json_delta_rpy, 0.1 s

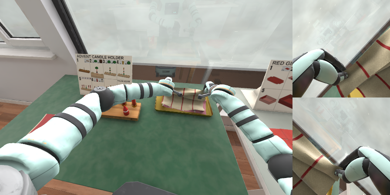R 718 -182 115, 39 2 -92, 92 3 39, 0, tips 13 37 102, 14 48 105, 3 47 104. L 711 40 115, 39 1 -92, -92 -3 -39, 0, tips 12 -36 103, 16 -48 105, 4 -46 104. Base. Head 15 38. Camera 156 22 587, 66 21 -72, 26 -97 -4

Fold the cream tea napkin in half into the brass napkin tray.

{"right": {"position": {"x": 7.2, "y": 0.5, "z": 0.8}, "rotation": {"roll": 0.2, "pitch": -2.3, "yaw": 0.0}}, "left": {"position": {"x": 7.7, "y": 0.7, "z": -0.5}, "rotation": {"roll": 0.4, "pitch": -1.8, "yaw": 0.0}}}
